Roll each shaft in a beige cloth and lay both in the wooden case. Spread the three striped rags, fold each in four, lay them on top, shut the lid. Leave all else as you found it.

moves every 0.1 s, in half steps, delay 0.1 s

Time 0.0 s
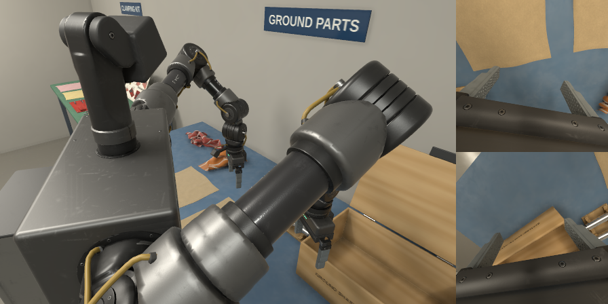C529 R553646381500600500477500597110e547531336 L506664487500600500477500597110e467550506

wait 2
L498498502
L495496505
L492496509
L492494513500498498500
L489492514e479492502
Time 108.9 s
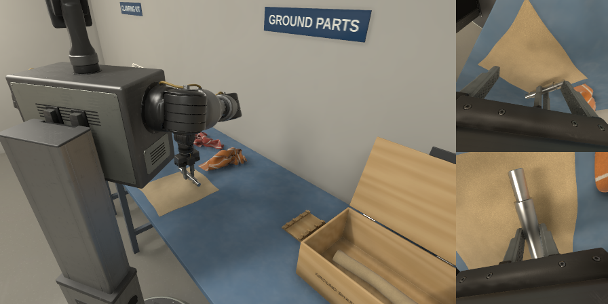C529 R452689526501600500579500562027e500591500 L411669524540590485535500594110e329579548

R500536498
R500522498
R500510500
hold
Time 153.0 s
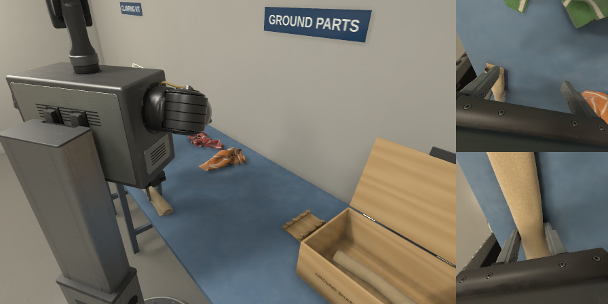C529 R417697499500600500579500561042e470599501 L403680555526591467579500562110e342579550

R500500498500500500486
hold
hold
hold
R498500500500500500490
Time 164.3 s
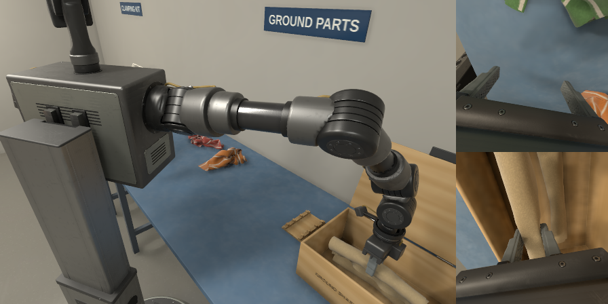C529 R599665377500600500579500561031e556550366 L404679555526591467579500562110e343578550

R489562496
R492550497
R496536499
R503524505
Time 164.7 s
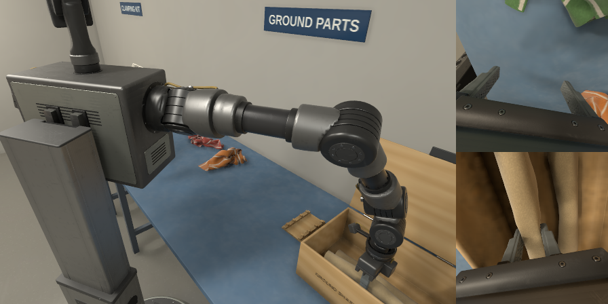C529 R597679376500600501579500561031e559557371 L404679555526591467579500562110e343578550

R508518510
R512516512
R512516510
R510516510
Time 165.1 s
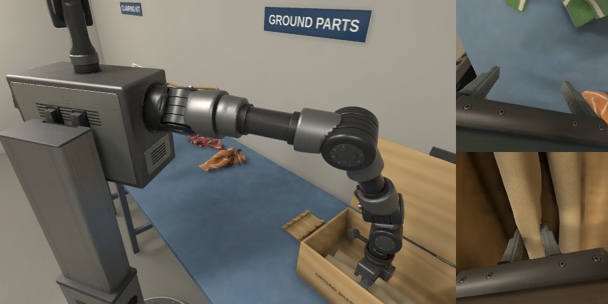C529 R599684377500600500579500561031e562562376 L404679555526591467579500562110e343578550

R509516508
R509518506
R509520508
R507520507
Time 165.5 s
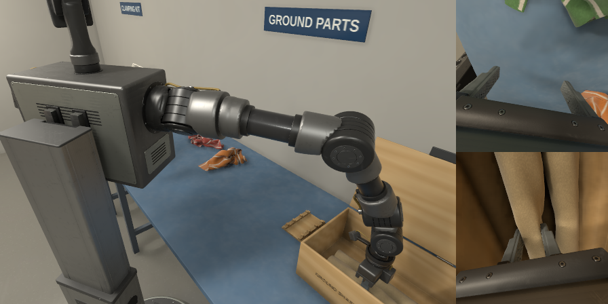C529 R601689379500600500579500561031e563566381 L404679555526591467579500562110e343578550

R507518507
R506512503
R504508503
R500504502
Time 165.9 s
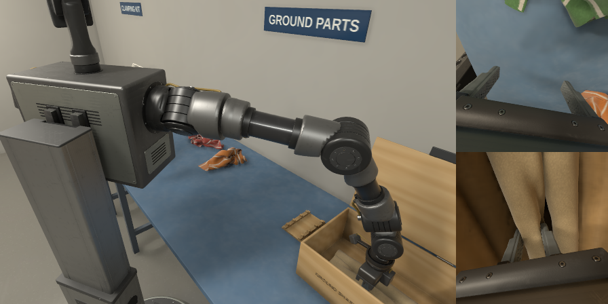C529 R603693380500600500579500561031e565571386 L404680555526591467579500562110e343578550

R498502500
hold
hold
hold
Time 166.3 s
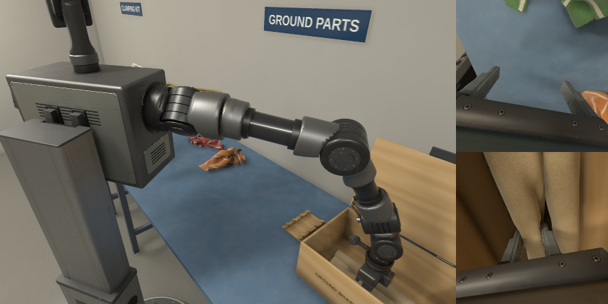C529 R603694381500600500579500561031e565572387 L403680555526591467579500562110e343578550

R500498500
R500496500500500500507
hold
R500500500500500500510
R498500500500500500503
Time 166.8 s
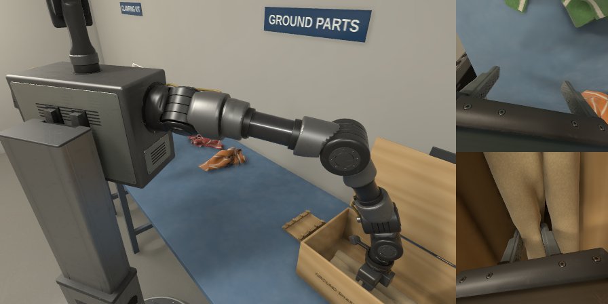C529 R603694381500600500579500561031e565572387 L404680555526591467579500562110e343578550

R498498500
hold
hold
hold
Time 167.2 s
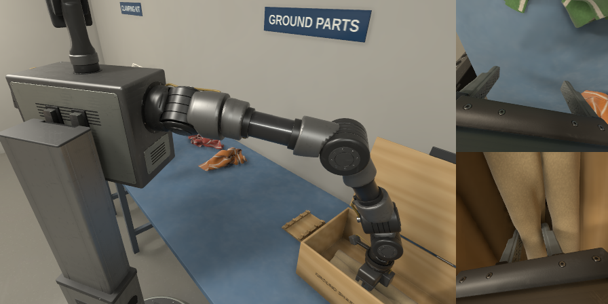C529 R603694380500600500579500561034e565572387 L403680555526591467579500562110e343578550

hold
hold
hold
hold
hold
hold
hold
hold
hold
R500498500
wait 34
R500504500500500500506
R498504500
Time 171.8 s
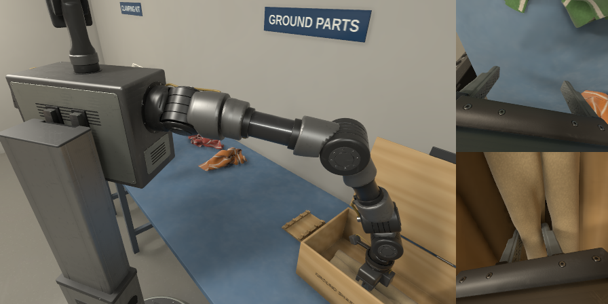C529 R603694380500600500579500561034e565572387 L403680555526591467579500562110e343578550

hold
hold
R500500500500500500506
R498500500
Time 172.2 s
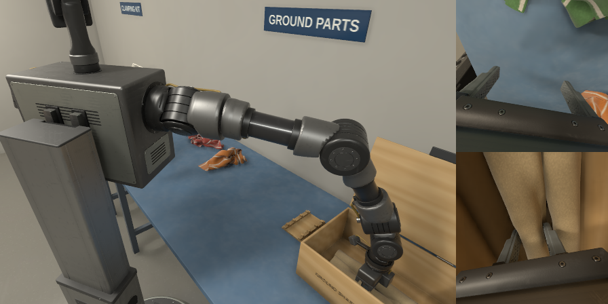C529 R603694380500600500579500561040e565572387 L403680555526591467579500562110e343578550

hold
R498498498
hold
R498486500
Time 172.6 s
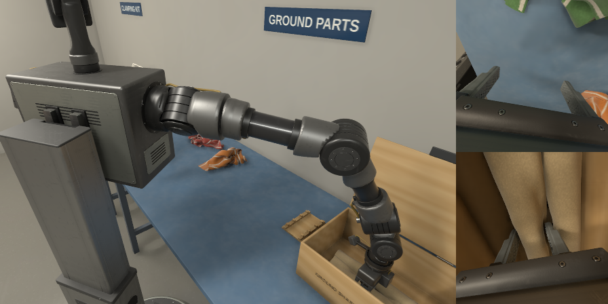C529 R603694380500600500579500561046e565572387 L403680555526591467579500562110e343578550

R500476500
R500464500
R498462500
R498458502
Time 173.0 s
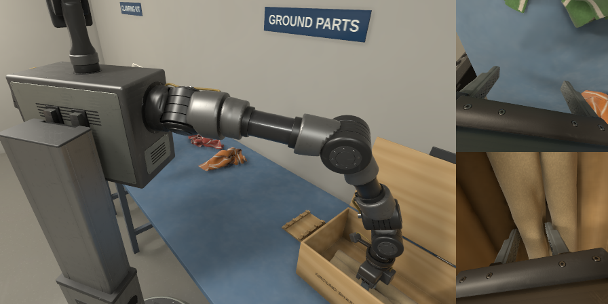C529 R603690380500600500579500561046e564568384 L403680555526591467579500562110e343578550

R500458502
R497456506
R496452509
R493438515
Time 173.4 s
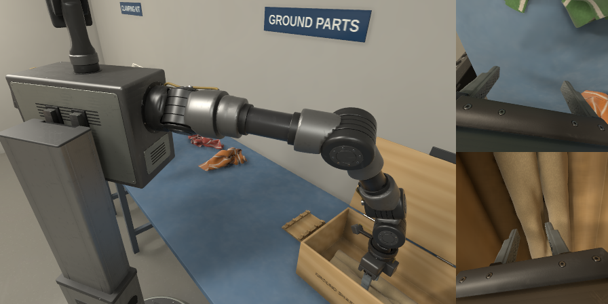C529 R602682381500600500579500561046e562562377 L403680555526591467579500562110e343578550

R491426519e482452466
R488420520
R488420520
R490426523
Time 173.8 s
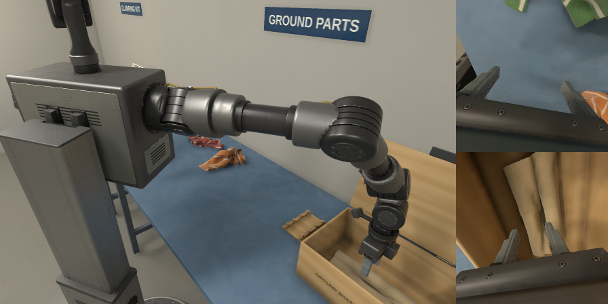C529 R601668384500600500579500561046e559553371 L403680555526591467579500562110e343578550

R491436519
R493450515
R494462509
R497480506
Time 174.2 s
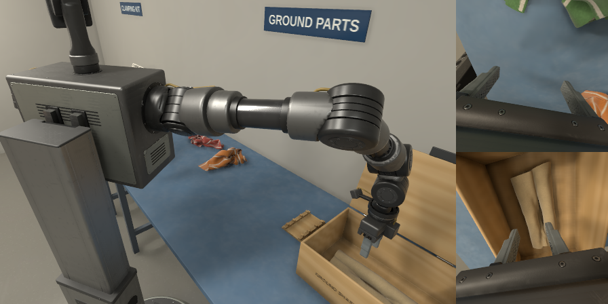C529 R599655388501600500579499561046e555546366 L403680555526591467579500562110e343578550

hold
hold
hold
hold
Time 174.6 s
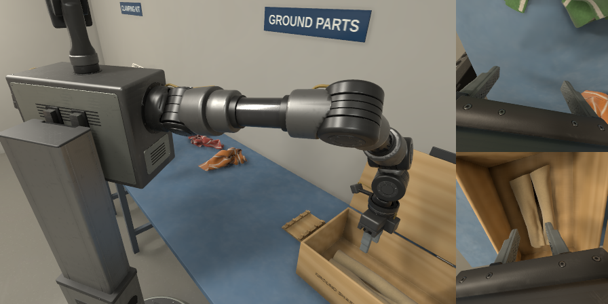C529 R599652389500600500579500561046e555545366 L403680555526591467579500562110e343578550

hold
R500502500
hold
R502502500
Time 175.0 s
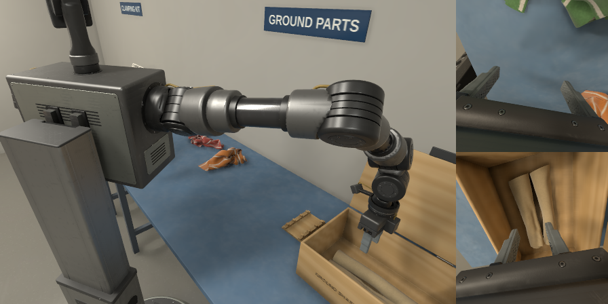C529 R599653388500600500579500561046e555545366 L403680555526591467579500562110e343578550

hold
R500500500
hold
R495498507 L500498502
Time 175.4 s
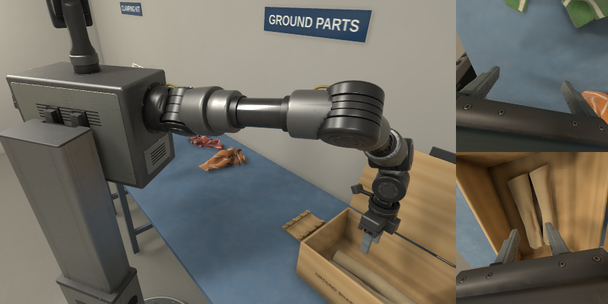C529 R599653389500600500579500561046e555545366 L403680555526591467579500562110e343578550

R488498520 L497492504502498502500
R479498537500500500503 L497488506502496502500
R470496552 L495486507502494502500
R462494566500500500504e504510503 L494486509501494504500
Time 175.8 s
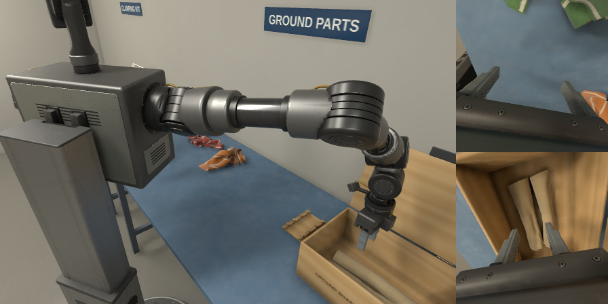C529 R597653392500600500579500561046e555545366 L403678556526591468578500562110e342577551

R453492579 L494482509503494505500
R447492590 L494478511505492505500
R445494594 L492474513505490505500
R444494596500500500504 L492474513503490507500
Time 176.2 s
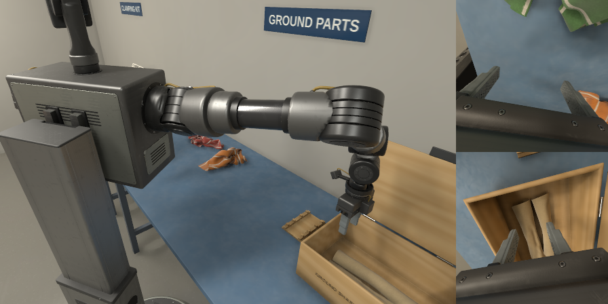C529 R588651407500600500579500561050e556547368 L402675558525593471575501566110e341574551

R444492596 L492474513503490507500
R446492596 L491472515505490507500
R447492594 L491468517505490507500
R444492596500500502504 L489466516506488509500
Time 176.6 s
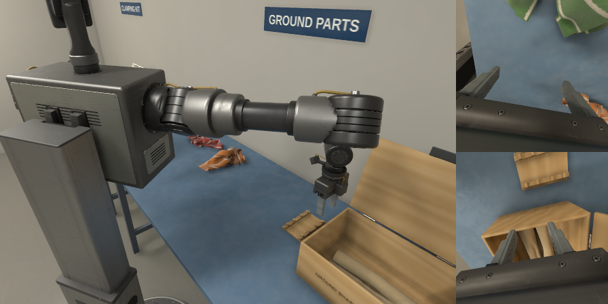C529 R578650426501600500579500561054e561552375 L401670560522594475570502571110e339571551

R441494593 L489466516506488509500
R437496590500502500500 L489468516505488509500
R434496588500506500500 L491466519505488507500
R433496581500512500500 L489468514505488507500
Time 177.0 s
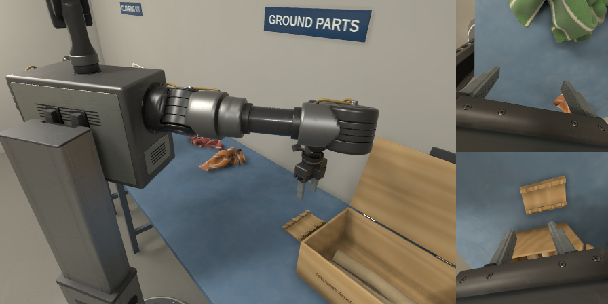C529 R566649444500600500579500561058e566561387 L398663564519596481564503577110e338566551

R433500567500520500500e515526578 L489470514505490507500
R435500559500526500500e511506575 L490472512505490507500
R430500561500532500500e509494585 L492470513505490507500
R420502563500534500500e504496600 L489468514505488507500
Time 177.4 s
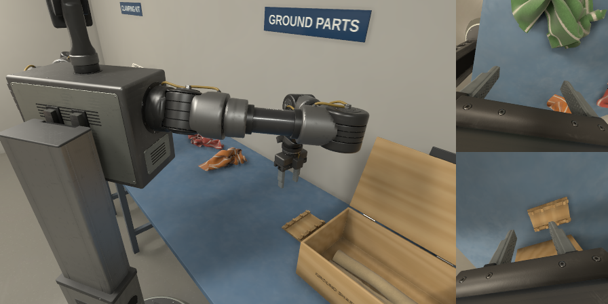C529 R553648459500600500586500550058e569567403 L396657567515598486558503582110e337561551

R413502568500536500500e500490612 L489468518505488507500
R413502568500536500500e493484619 L489468518507488507500
R411502567500538502500e486470622 L489468516506488509500
R409502565500538502500e477464628 L489464516505488509500
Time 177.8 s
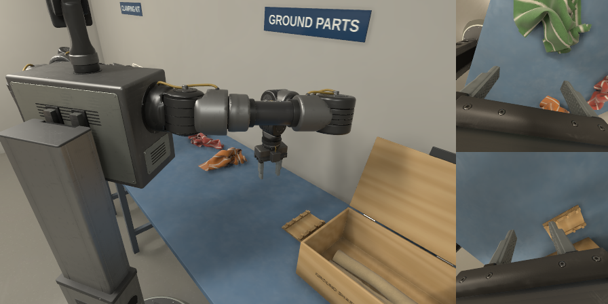C529 R537649472501600500596499529058e569566424 L394651570512599490551502586110e336557551

R411502565500538500500e467456630 L489466514505488507500
R413504566500536500500e455462628 L489470514505488507500
R413502566502536500500e449476617 L492474513505490507500
R411502565502536500500e444484610 L492474513505490507500
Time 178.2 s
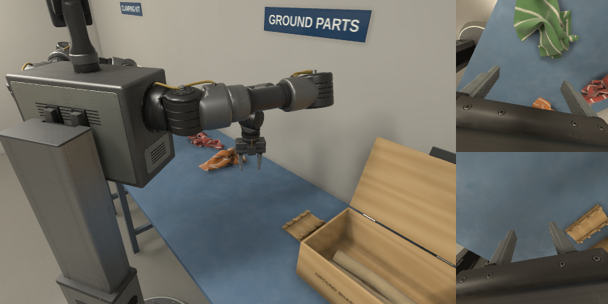C529 R519650485500600500600500503058e562558450 L392644573507600495543501590110e337552551

R413502564500536500500e436480606 L494472513505492507500
R416504562500536500500e434486598 L492476509503492507500
R425502558500532500500 L495482507503494505500
R432500549500528502500 L495484507504494503500
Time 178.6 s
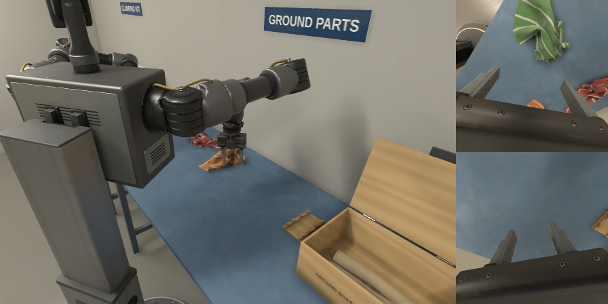C529 R502650498501600500598499479058e549555472 L391639575503600498537501593110e338548551

R449500538500520502500 L495486507502494502500
R463502528502516500500 L495486505502494502500e507478497
R479502517 L497490504e507480497
R493500505 L500494500e504490499
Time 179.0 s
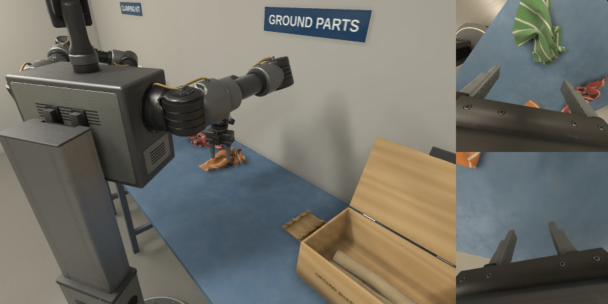C529 R491651506500600500593500464058e540556482 L390636577501600500533500594110e339546550

hold
hold
hold
hold
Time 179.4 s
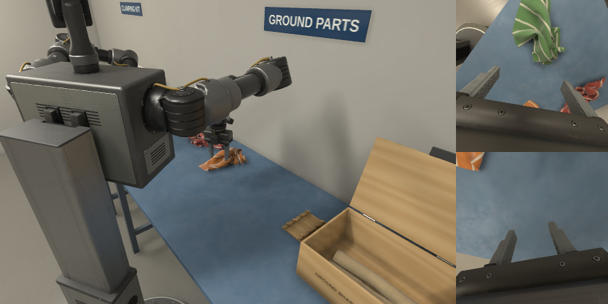C529 R490651507500600500593500462058e539556483 L390635577500600500533500594110e339544550

hold
B500500494
B500500482
B500500466
L506498499 B500500452
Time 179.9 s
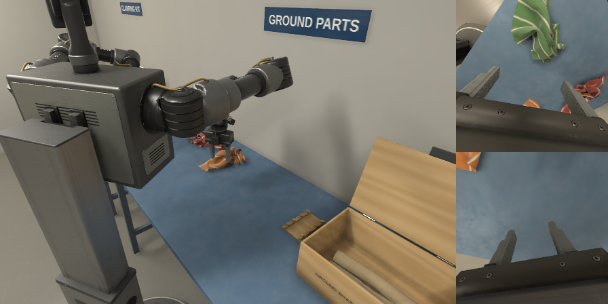C529 R492650504501600500591500460058e541556481 L394635578501600500536500593110e341544551

B500500441
R505500497500502502500 B500500431
L504500499 B500500425
B500500421
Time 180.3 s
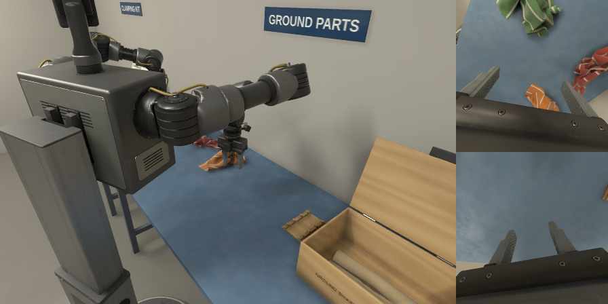C529 R507651488500600500583500444058e549556459 L422635578501600500551500586110e363544560

B500500422
B500500424
B500500430
B500500440
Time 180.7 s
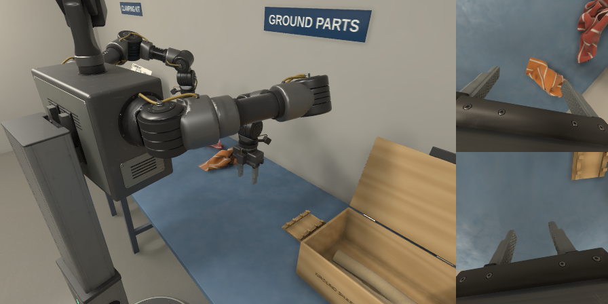C529 R519651465500600500568500427058e554556426 L457635570500600500569500573110e396544566

B500500450
L496500501 B500500463
B500500478
R497500504 L495500503500500500500
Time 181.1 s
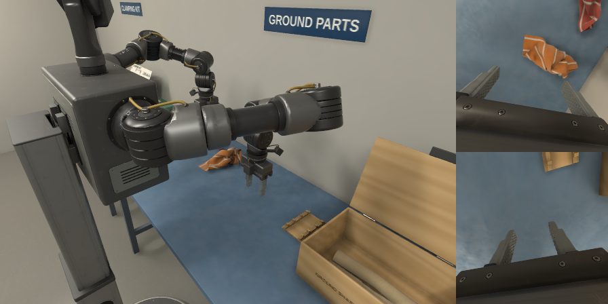C529 R524651450500600500558500419058e553556404 L476635562500600500578500563110e418544566

L493500505
L495500503
hold
hold
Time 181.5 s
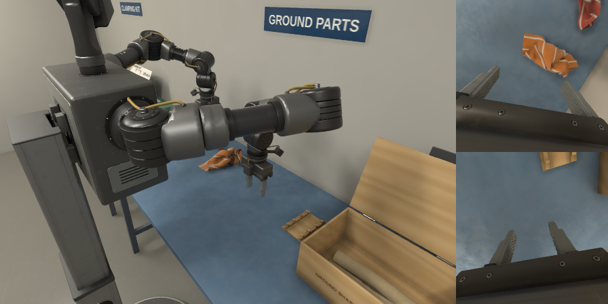C529 R524651449500600500558500418058e553556403 L476635563500600500578500562110e419544567

R500500498500498500500
hold
hold
hold
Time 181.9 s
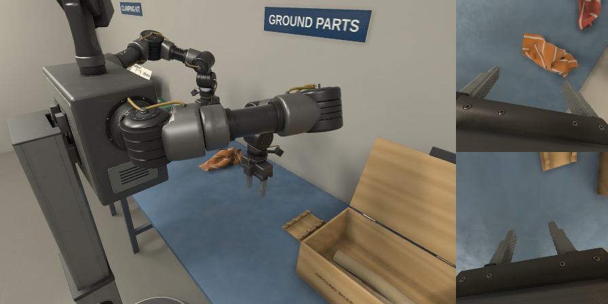C529 R524651449500600500558500419058e553556403 L477635562500600500578500562110e419544566

L496514501500500500494
L491532503500500500481
L487554506
L482568507500502500464
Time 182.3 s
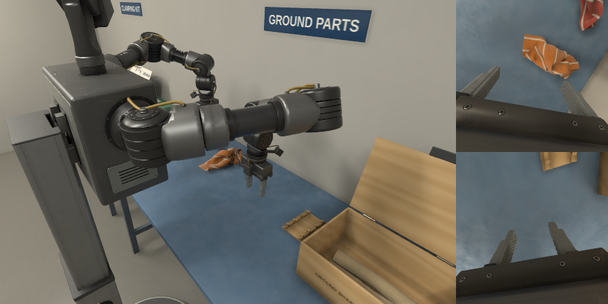C529 R524651449500600500559500419058e553556403 L475639563500600500578500562102e419546567

L476588510
L474600512500502500475
L472608511e495564505
L474606510500502500481e498562502
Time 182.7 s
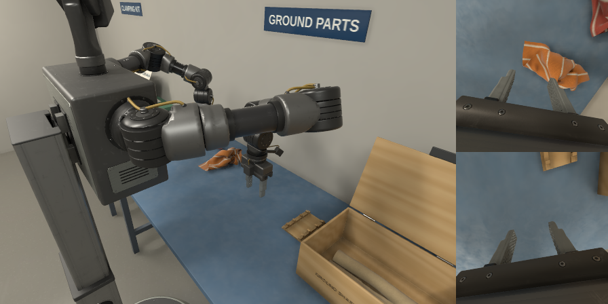C529 R524651449500600500559500419058e553556403 L471657565500600500579500561055e418557569

L474600510e498560500
L478592508500502498493
L484574507
L489564504
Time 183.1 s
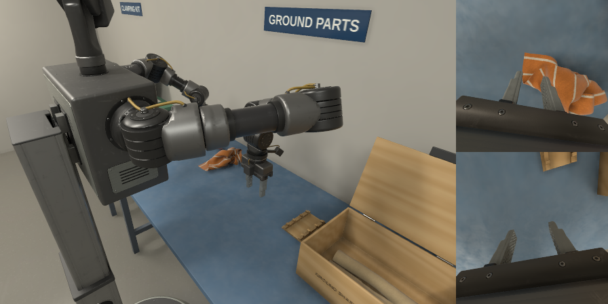C529 R524651449500600500559500419058e553556403 L466677567500600500580500560034e417569569

L494552501
L498550502
L500548500
L500548500
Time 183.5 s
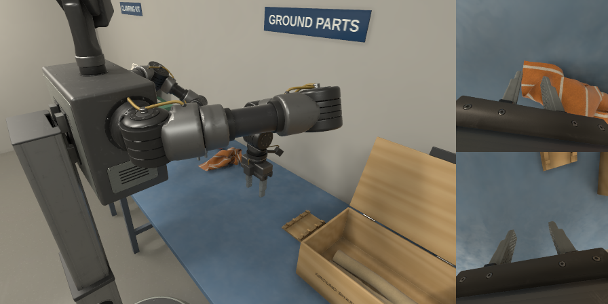C529 R524651449500600500559500419058e553556403 L465688567500600500580500560034e418577567

L498544500
L498538500
L500526500
L500518498
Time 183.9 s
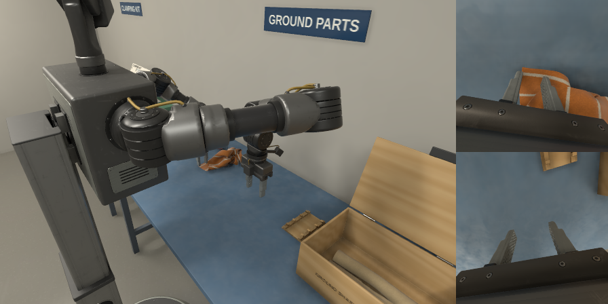C529 R524651449500600500559500419058e553556403 L465696567500600500580500560034e420584565

L500508500
L500504500
hold
hold
L500502500500500500496
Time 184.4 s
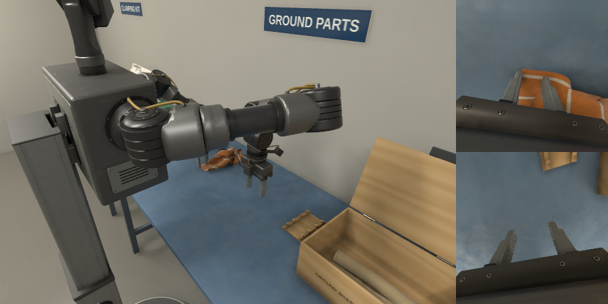C529 R524651449500600500559500419058e553556403 L465698567500600500580500560034e420585564

hold
L500504500
hold
hold
L498504500500500500496
